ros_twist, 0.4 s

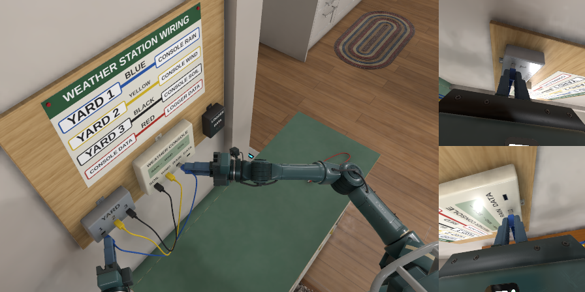R 708 11 440, 81 58 -1, 0 -1 -100, 12. L 708 311 440, 82 -58 0, 0 0 100, 12. Base. Camera 257 415 1304, 39 -48 -79, -78 -63 -1

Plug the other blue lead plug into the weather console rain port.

right_twist: {linear: {x: 0.017, y: 0.002, z: 0.000}, angular: {x: 0.00, y: 0.00, z: -0.01}}
right_gripper: {position: 0.000}
left_twist: {linear: {x: 0.015, y: -0.002, z: 0.000}, angular: {x: 0.00, y: 0.00, z: 0.00}}
left_gripper: {position: 0.000}
cmd_vel: {linear: {x: 0.000, y: 0.000}, angular: {z: 0.000}}
